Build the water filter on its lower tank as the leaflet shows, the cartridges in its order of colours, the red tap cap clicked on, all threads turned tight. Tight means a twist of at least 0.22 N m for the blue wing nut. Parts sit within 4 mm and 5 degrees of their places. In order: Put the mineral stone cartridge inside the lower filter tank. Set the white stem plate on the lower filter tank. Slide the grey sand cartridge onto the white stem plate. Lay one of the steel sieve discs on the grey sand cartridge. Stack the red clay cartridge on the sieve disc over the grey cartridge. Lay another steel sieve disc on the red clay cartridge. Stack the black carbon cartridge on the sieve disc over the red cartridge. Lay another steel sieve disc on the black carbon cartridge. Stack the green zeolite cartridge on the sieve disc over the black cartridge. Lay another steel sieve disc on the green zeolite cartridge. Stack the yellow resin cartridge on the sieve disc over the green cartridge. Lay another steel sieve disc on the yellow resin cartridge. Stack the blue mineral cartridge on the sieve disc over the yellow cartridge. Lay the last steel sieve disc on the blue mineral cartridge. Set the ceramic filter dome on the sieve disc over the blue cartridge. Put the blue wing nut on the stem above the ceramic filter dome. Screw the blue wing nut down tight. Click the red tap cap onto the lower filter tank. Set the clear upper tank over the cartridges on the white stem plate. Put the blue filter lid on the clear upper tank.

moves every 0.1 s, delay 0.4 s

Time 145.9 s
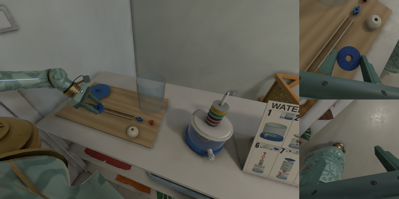C542 R609657216500600500572500431110e613563155 L439614355556583504506500400051e378539295 E536542

L557473485499498500500e519509531
L558472486500498500500
L558472486500497499500
L558472485
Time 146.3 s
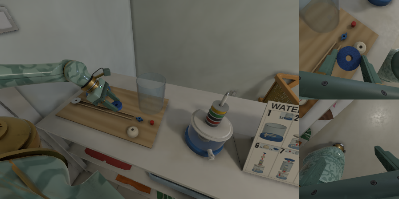C542 R609657216500600500572500431110e613564155 L465602349556583505509500400051e381541301 E536542

L557472486500498499500
L557473486500498500500
L558473486500498500500e560497537
L558472485500498499500
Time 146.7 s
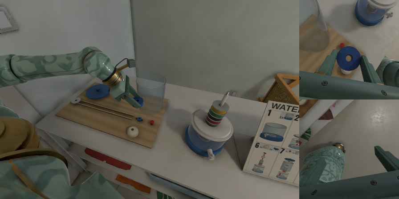C542 R609657216500600500572500431110e613563155 L491590343555583507512500401051e392545317 E536542

L557472485500498499500
L557472485500498499500
L555473486500498500500
L552475487501498500500
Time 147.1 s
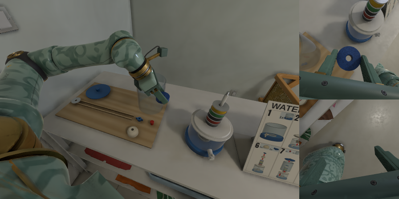C542 R609657216500600500572500431110e613563155 L516578337555583508515500401051e415546334 E536542

L542480489
L530486492500499499500
L514493496
L504497499
